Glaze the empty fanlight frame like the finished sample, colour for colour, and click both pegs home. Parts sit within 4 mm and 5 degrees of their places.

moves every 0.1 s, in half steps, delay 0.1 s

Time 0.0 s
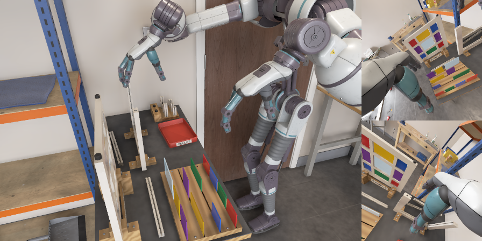C532 R463598486500600499404500473119t521486652i530630654m506630655e493580603 L545598410500600500596500527119t521513652i530370654m506370654e666606413

hold
B499502499
B496509498
B492517496
B488524495
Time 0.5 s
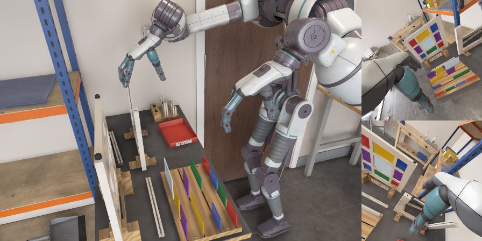C532 R464598485500600499404500473119t521486652i530630654m506630655e495580601 L545598409500600499596500527119t521513652i530370654m506370654e668606410

B486529494
B485531493
B485531492
B487527493
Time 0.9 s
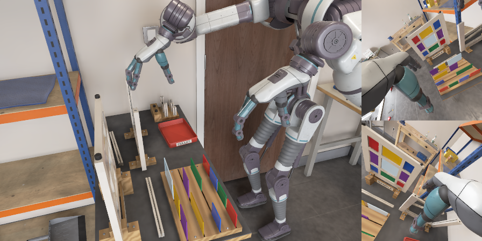C532 R473597476500600500403500475119t521486652i530630654m506630655e506580593 L553598398499600500597501525119t521513652i530370654m506370654e674606399

B490521495
B494513497
B498506499
hold
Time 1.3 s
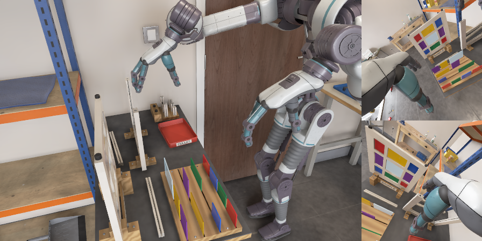C532 R477597472500600500403499476119t521486652i530630654m506630655e511580589 L556598393499600500597501524119t521513652i530370654m506370654e677606392

hold
hold
hold
hold
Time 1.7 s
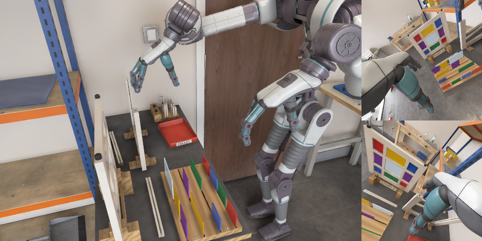C532 R476598473500600499403500476119t521486652i530630654m506630655e510580589 L555598394500600500597500524119t521513652i530370654m506370654e677606393

hold
hold
hold
hold
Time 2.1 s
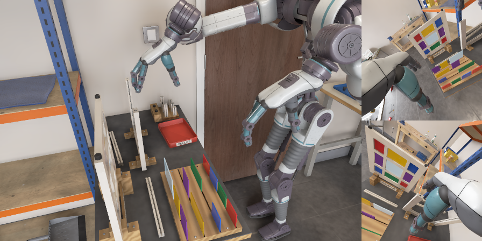C532 R476598472500600499403500476119t521486652i530630654m506630655e510580589 L555598394500600500597500524119t521513652i530370654m506370654e677606393

hold
R502502498498500498500
R504508496
R506514498496502496500
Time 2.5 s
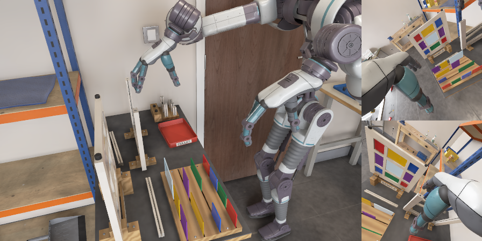C532 R476598472501600499403500476119t521486652i530630654m506630655e510581589 L555598394500600500597501524119t521513652i530370654m506370654e677606393

R506516496494502494500
R508520496492504492500
R510524494490504490500
R512528494488504490500
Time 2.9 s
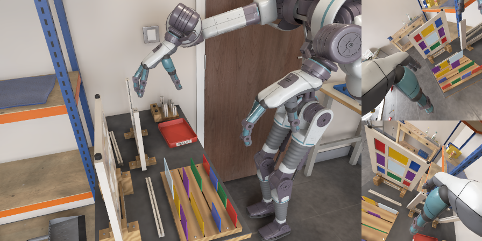C532 R479603471507600493402505478119t521486652i530630654m506630655e511585590 L555598394500600500597500524119t521513652i530370654m506370654e677606393

R514530494486504488500e506524512
R518534492486506486500
R518534492484508484500
R522540490484508482500
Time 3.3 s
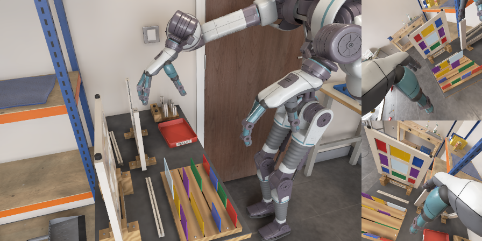C532 R483610469516597482403513482119t521486652i530630654m506630655e513592592 L555598394499600500597501524119t521513652i530370654m506370654e677606393

R522540490482508482500e512540514
R524542490482510480500e514540518
R526542493480512476500e518544518
R530542495481514474500e522550518
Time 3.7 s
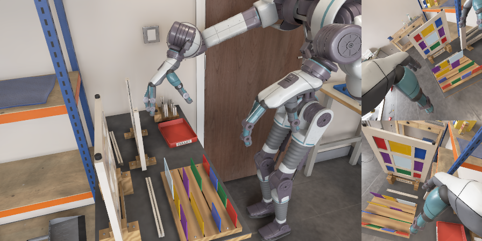C532 R488618466529590468404526486119t521486652i530630654m506630655e516601595 L555598394499600500597501524119t521513652i530370654m506370654e677606393

R530544495479514474500e524552520
R532548493479516472500e526556523
R532544495479518470500e530556523
R534542497479518468500e534556523
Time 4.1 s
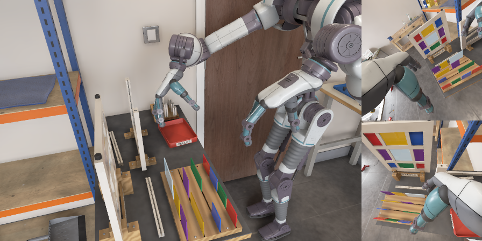C532 R496627464542576451411544492119t521486652i530630654m506630655e522613600 L555598394500600500597500524119t521513652i530370654m506370654e677606393

R536542497479520466500e535558527
R536544499479522464500e539560527
R536544501479524462500e541560529
R534536503477524460500e545558531
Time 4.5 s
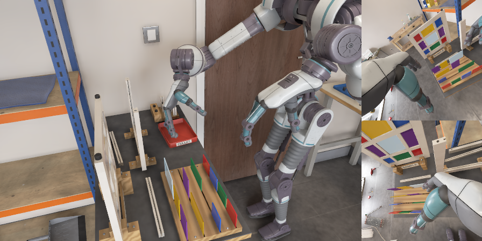C532 R504635463550554433425566497119t521486652i530630654m506630655e530625606 L555598394499600500597501524119t521513652i530370654m506370654e677606393

R536538507479526458500e549558533
R534538511481526456500e553558533
R532536511481528454500e555556533
R532538513481528452500e559556535
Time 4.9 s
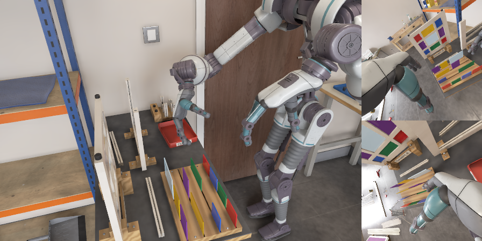C532 R512643465548522415454589498119t521486652i530630654m506630655e541638613 L555598394499600500597501524119t521513652i530370654m506370654e677606393

R530536517481530452500e563554535
R526532521481530452500e567552535
R526530521483530450500e569548533
R526528521483530450500e571546531
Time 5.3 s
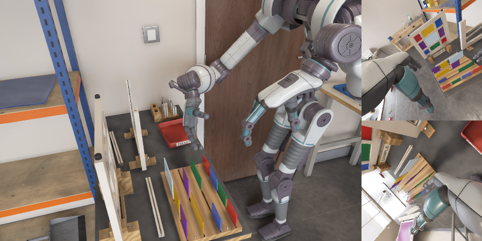C532 R517649468530496405489599492119t521486652i530630654m506630655e555649620 L555598394499600500597501524119t521513652i530370654m506370654e677606393

R522526520481530450500e575546530
R520524522481530450500
R518518524483532452500
R500500500500500498500
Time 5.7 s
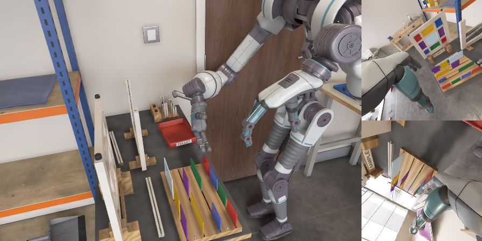C532 R518650470520486403502599487119t521486652i530630654m506630654e563654624 L556598394499600500597501524119t521513652i530370654m506370654e677606393

hold
hold
hold
R500500500
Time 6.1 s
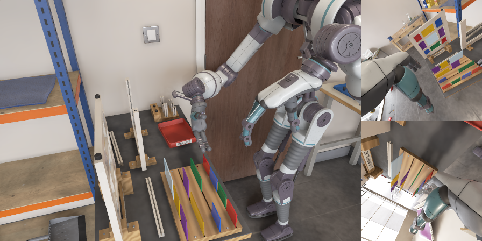C532 R518651470520486403504599487119t521486652i530630654m506630654e564654624 L555598394499600500597501524119t521513652i530370654m506370654e677606393

B499502500
B498508500
B496516500
B493523500
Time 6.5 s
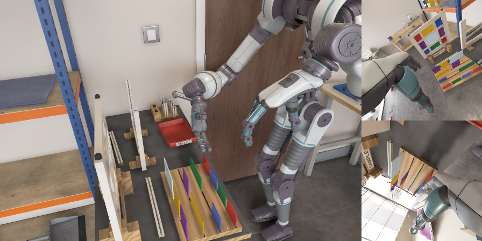C532 R519651468520486403504599486119t521486652i530630654m506630654e565654621 L556598392500600499597500524119t521513652i530370654m506370654e678606390

B491528500
B491529500
B493526500
B495519500
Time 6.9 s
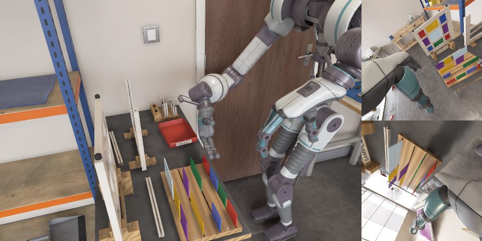C532 R527651456520486403503599487119t521486652i530630654m506630654e572654610 L564598380499600500597501524119t521513652i530370654m506370654e685606379

B497510500
hold
hold
hold
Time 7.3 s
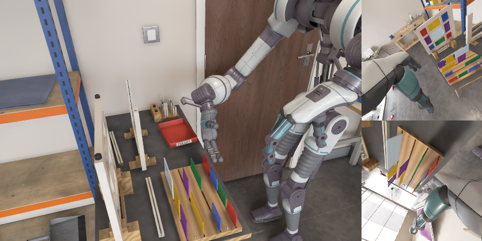C532 R527651454520486403504599487119t521486652i530630654m506630654e573654608 L565598378499600500597501524119t521513652i530370654m506370654e686606377

hold
hold
hold
hold
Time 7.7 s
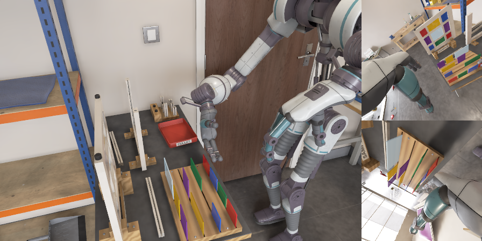C532 R527651454520486403504599487119t521486652i530630654m506630654e573654608 L565598378500600500597500524119t521513652i530370654m506370654e686606377

hold
hold
hold
R504496498498502498500
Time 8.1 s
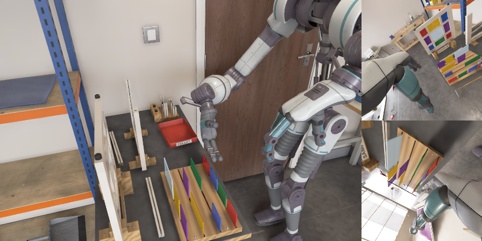C532 R527651455520486403504599487119t521486652i530630654m506630654e573654608 L565598378500600500597500524119t521513652i530370654m506370654e686606377

R506492496494502494500
R510488496490504492500
R510484496486506490500
R512480496484508488500
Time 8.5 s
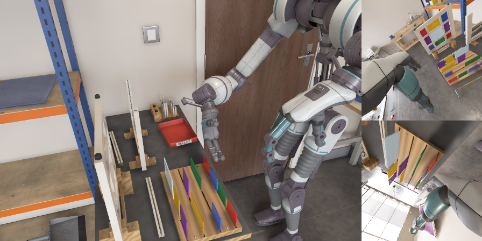C532 R529647454515477404510597478119t521486652i530630654m506630654e577656608 L565598378500600500597500524119t521513652i530370654m506370654e686606377

R512476498480508486500e532518503
R512472500478510482500e538518505
R512470502476512478500e546522503
R510464506472516475500e552524503
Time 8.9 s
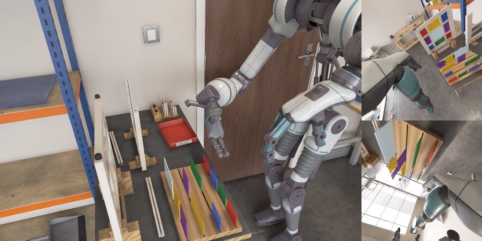C532 R531640454503461408521590462119t521486652i530630654m506630654e585660608 L565598378499600500597501524119t521513652i530370654m506370654e686606377

R506468512471518473500e560526503
R500466520469520471500e566526503
R495466528469520469500e570526501
R491472536469522465500e578526502
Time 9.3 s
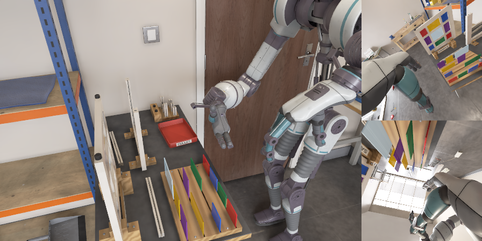C532 R530633458482445418531576442119t521486652i530630654m506630654e598666609 L565598378499600500597501524119t521513652i530370654m506370654e686606377

R487474544467526463500e582524502
R481478554467528463500e586520504
R477488564467530461500e592518504
R474498573467532457500e596516502
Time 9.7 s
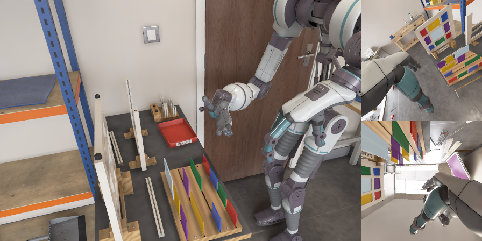C532 R525628471451437439535550421119t521486652i530630654m506630654e615670610 L565598378499600500597501524119t521513652i530370654m506370654e686606377

R474510581467534455500e602514500
R474520589469534455500e604510500
R476528598469534455500e604504498
R480542604471536453500e608500498
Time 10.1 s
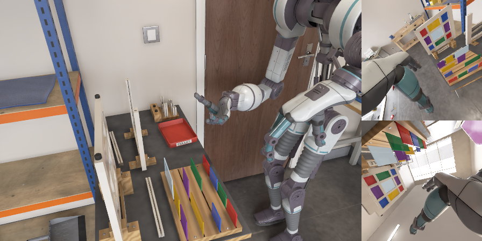C532 R517632491420449468525519405119t521486652i530630654m506630654e635671612 L565598378499600500597501524119t521513652i530370654m506370654e686606377

R486554610473538453500e610494496
R496560612473538453500e610490494
R504570614475536453500e608486492
R514578614477536454500e606482494
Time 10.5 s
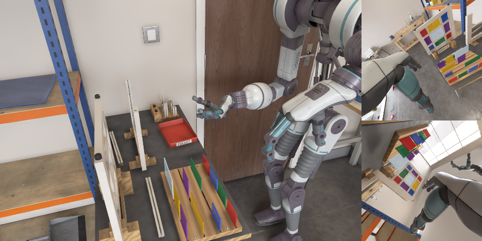C532 R515646516403477499502496400119t521486652i530630654m506630654e656669614 L565598378500600500597500524119t521513652i530370654m506370654e686606377

R524578613479536454500e600478492
R534580609481536456500e596474492
R544584603483534456500e592472494
R550578599485534458500e586470492
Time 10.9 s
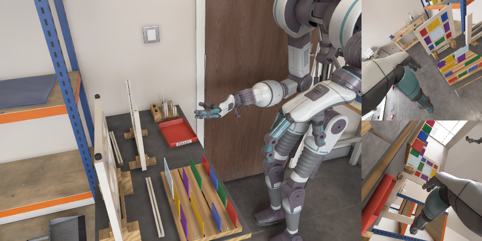C532 R521665541404511524474486404119t521486652i530630654m506630654e676664615 L565598378499600500597501524119t521513652i530370654m506370654e686606377

R556576593487532460500e582468492
R560570587487530462500e578466496
R564566579489528464500e572466497
R567560571491526466500e562468493
